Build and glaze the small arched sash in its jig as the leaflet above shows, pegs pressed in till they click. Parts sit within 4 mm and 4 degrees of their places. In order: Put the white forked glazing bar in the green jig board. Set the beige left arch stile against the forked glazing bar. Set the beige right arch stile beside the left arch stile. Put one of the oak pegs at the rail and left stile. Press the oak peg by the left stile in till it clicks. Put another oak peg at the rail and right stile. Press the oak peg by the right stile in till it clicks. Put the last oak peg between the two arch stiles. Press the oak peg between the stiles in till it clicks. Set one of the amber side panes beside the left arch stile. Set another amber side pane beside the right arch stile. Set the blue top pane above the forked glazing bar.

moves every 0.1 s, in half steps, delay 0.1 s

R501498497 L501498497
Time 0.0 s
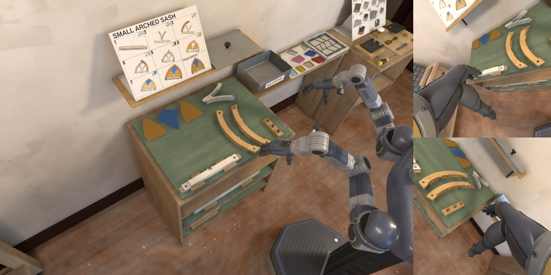C555 R652762497500600500415500553096t515488623i521606624m504606625r487607622l472604602e730763474 L587754404500600500585500447096t515512623i521394624m504394625r487393622l472396602e667750391

hold
Ri501500500r500489501l500498501
Ri502500500m501500500r500458494l502476507 L500500496
Ri502500500m502500500r502437467l506446496
Rm502500500r503450448l507439468
Rr502477457l505462455
Rl501489465
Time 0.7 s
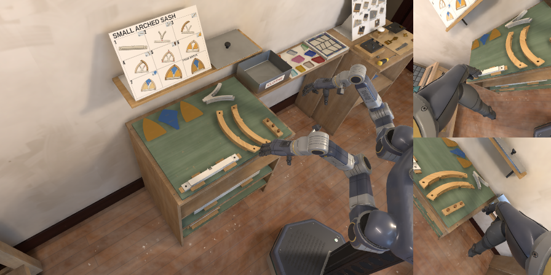C555 R652762497500600500415500553096t515488623i523605624m506606625r489543590l477549597e730763475 L587755404500600500585500447096t515512623i521394624m504394625r487393622l472396602e667750391

Rl500500486
Rr500500498l500502495
R500494496r500500498l500501497 L501496497
R500486496r500500498e500488500 L501486497e500488500
R501476497r500500498l501500499e500476500 L501474497e500476500
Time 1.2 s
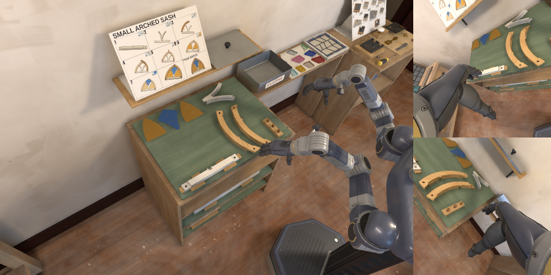C555 R652762497500600500415500553096t515488623i523606624m506606625r490539569l478539561e730763475 L587754404500600500585500447096t515512623i521394624m504394625r487393622l472396602e667750391

R501464497l501500499e500468500 L500464496e500466500
R501454497e498460501 L500456496e498460501
R500446496r500501499e497452503 L501448497e496452502
R500452496e497456503 L501452497e498456501
R501462497r500501499e498464501 L500462496e500464500
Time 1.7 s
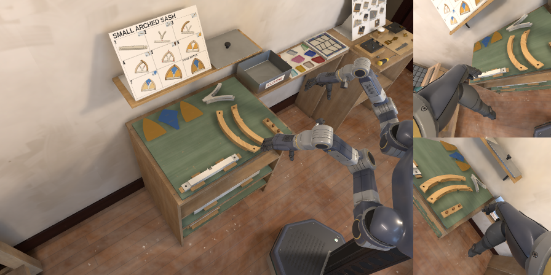C555 R652751497500600500415500553096t515488623i523606624m506606625r490539567l479539560e730753475 L587744404500600500585500447096t515512623i521394624m504394625r487393622l472396602e667740391

R501464497e499466498 L501466497e500466500
R501458497e500460500 L501460497e500462500
R501458497e500460500 L501460497e500460500
R501458497e500462500 L500460496e500462500
R500462496e499464498 L500462496e500462500
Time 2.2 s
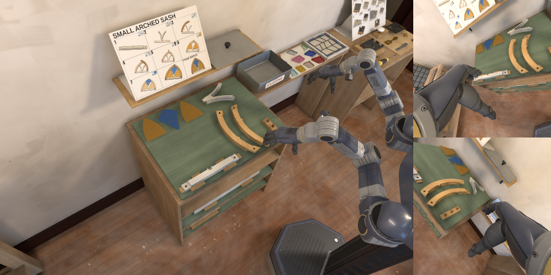C555 R652740497500600500415500553096t515488623i523606624m506606625r490540566l479539560e730742475 L587733404500600500585500447096t515512623i521394624m504394625r487393622l472396602e667729391

R500458496e500460500 L500456496e500460500
R501456497e500458500 L503456497e500460500
R501454497e498458501 L501456497e500458500
R501456497e498460501 L501458497e500458500
R500462496e500462500 L500462496e500462500
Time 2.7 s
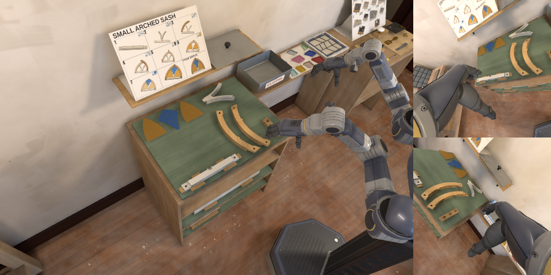C555 R652729497500600500415500553096t515488623i523606624m506606625r490540566l479539560e730730475 L587721404500600500585500447096t515512623i521394624m504394625r487393622l472396602e667718391

R500462496e500464500 L500462496e500464500
R501460497e500464500 L501462497e500464500
R501464497e499466498 L501464497e500466500
R500472496e502472495 L501474497e504472498
R502484495e503482497 L502486495e504482498
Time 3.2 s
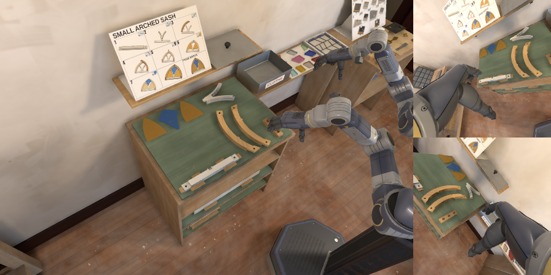C555 R652718497500600500415500553096t515488623i523606624m506606625r490540566l479539560e730720475 L587711404500600500585500447096t515512623i521394624m504394625r487393622l472396602e667707391

L502494495
R501498497
hold
hold
hold
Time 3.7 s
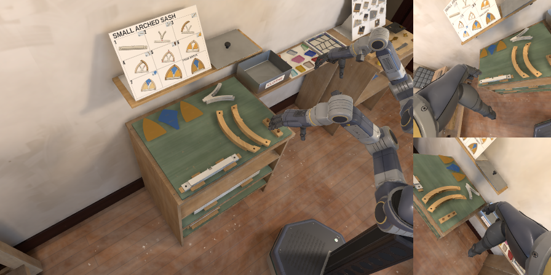C555 R652717497500600500415500553096t515488623i523606624m506606625r490540566l479539560e730718474 L587709404500600500585500447096t515512623i521394624m504394625r487393622l472396602e667705391

hold
R498500501501502502500
R492506508502506504500e488516499
R484514518502510505500e479530496
R478522525503512507500e466540493
R474530531503516507500e462550488
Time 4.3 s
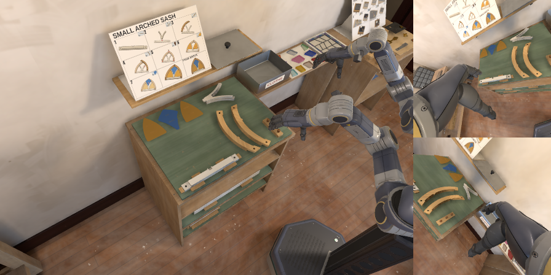C555 R650719500498600501417498556096t515488623i523606624m506606625r490540566l479539560e728721474 L587709404500600500585500447096t515512623i521394624m504394625r487393622l472396602e667705391

R472540536503522507500e458556484
R473552538503524507500e455564476
R474566536502526505500e452570466
R477580532503528501500e450570457
R483590525505528496500e450570448
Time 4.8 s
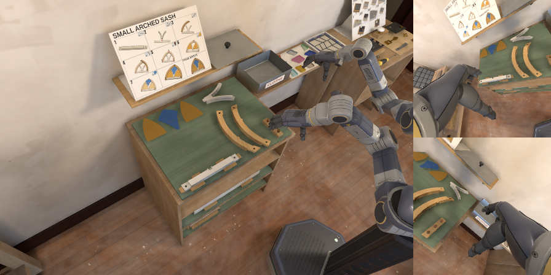C555 R642732511492600503431492572096t515488623i523606624m506606625r490540566l479539560e716737468 L587709404500600500585500447096t515512623i521394624m504394625r487393622l472396602e667705391

R489600516505528491500e454570442
R495608504505526487500e460566435
R502610495505524482500e465558430
R511606484506522480500e473550429
R516600477507518477500e480544430
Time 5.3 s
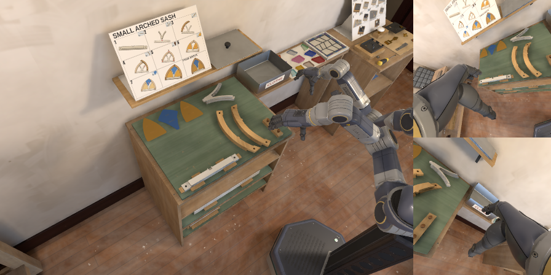C555 R640760515503600507450495587096t515488623i523606624m506606625r490540566l479539560e704755452 L587709404500600500585500447096t515512623i521394624m504394625r487393622l472396602e668705390

R520592471507512475500e486536434
R521578469507508477500e491528440
R522564471506506480500e497522449
R519550474505504482500e498516461
R515534480505502487500e499510472
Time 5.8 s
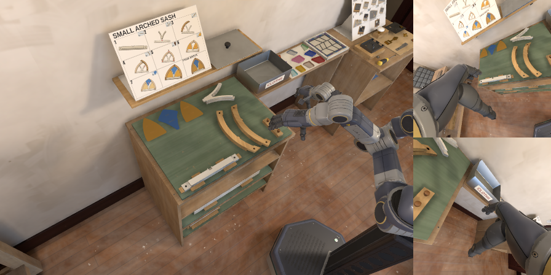C555 R646784508524596511460499592096t515488623i523606624m506606625r490540566l479539560e701765434 L587709404500600500585500447096t515512623i521394624m504394625r487393622l472396602e668705390

R510518487503500492500
R506506493502500495500
hold
hold
hold
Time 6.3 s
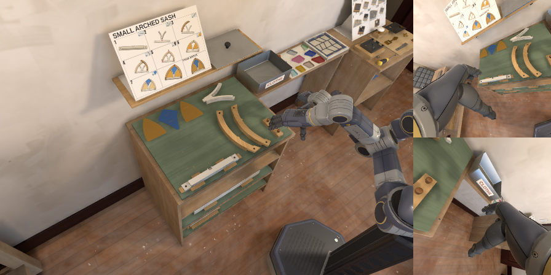C555 R648790506532594514461500592096t515488623i523606624m506606625r490540566l479539560e701766430 L587709404500600500585500447096t515512623i521394624m504394625r487393622l472396602e668705390

hold
R500498496
R500496496
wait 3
B503500501
B509501503
B517503506
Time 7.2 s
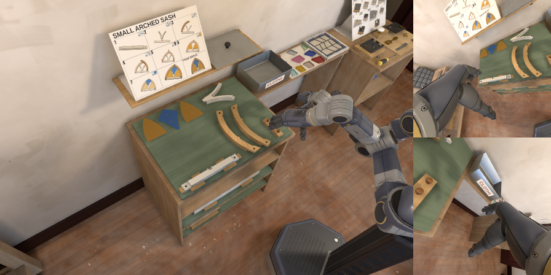C555 R648789506532594514461500592096t515488623i523606624m506606625r490540566l479539560e701766430 L587709404500600500585500447096t515512623i521394624m504394625r487393622l472396602e667705391

R495500498 B525504509
B533505512
B539506514
B544507516
B549508518
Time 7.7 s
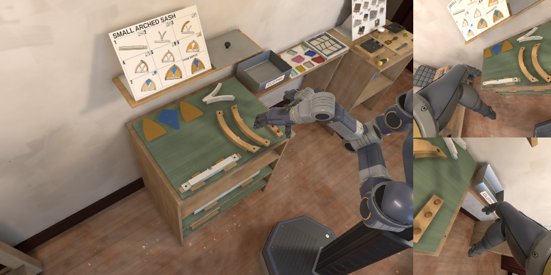C555 R628789510531594515457500590096t515488623i523606624m506606625r490540566l479539560e684766436 L571709406500600500587500450096t515512623i521394624m504394625r487393622l472396602e651705396

R503498497 B552508519
B553508519
B554509519
B554509520
B552508519
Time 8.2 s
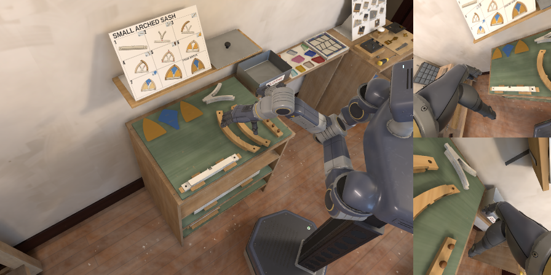C555 R590789515530594517451500587096t515488623i523606624m506606625r490540566l479539560e651766446 L540709408500600500590500457096t515512623i521394624m504394625r487393622l472396602e622705403

B548507518
B544507516
B539506514
B533505512
B526504509
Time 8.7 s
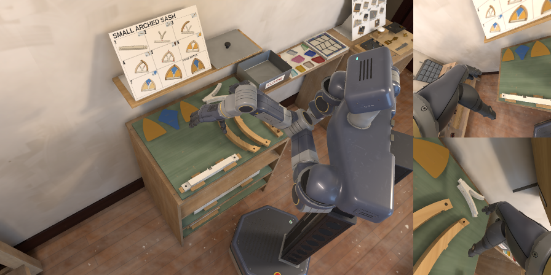C555 R555789518529594519445500584096t515488623i523606624m506606625r490540566l479539560e621767452 L513709408500600500593499463096t515512623i521394624m504394625r487393622l472396602e595705408

B518503506
B510501504
hold
hold
hold
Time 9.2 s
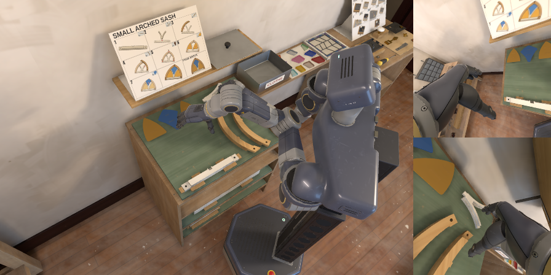C555 R543789518529594520443500582096t515488623i523606624m506606625r490540566l479539560e611767454 L503709407501600500594499465096t515512623i521394624m504394625r487393622l472396602e586705409

hold
R495500498500500500500
hold
R501498497
hold
